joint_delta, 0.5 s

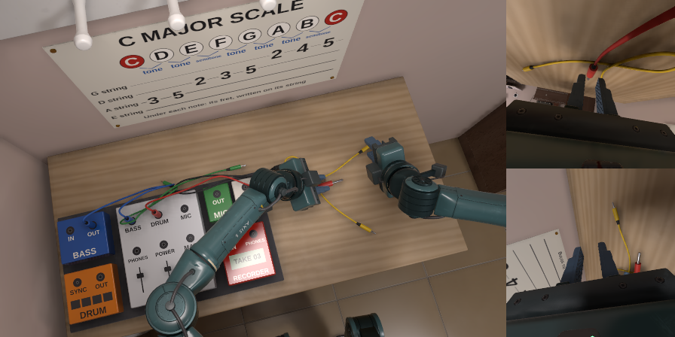R joints 97 42 -102 107 -131 66 -20, 584 -160 132, 70 1 -71, -71 -13 -70, 26. L joints 82 19 -97 70 -63 46 -49, 552 -49 37, 5 -67 -74, 100 7 0, 19. Torso joints 386. Base. Camera 347 155 1039, 27 -5 -96, -23 -97 -1

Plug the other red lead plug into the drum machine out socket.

R500500500499501499499500 L485478482472511478481500
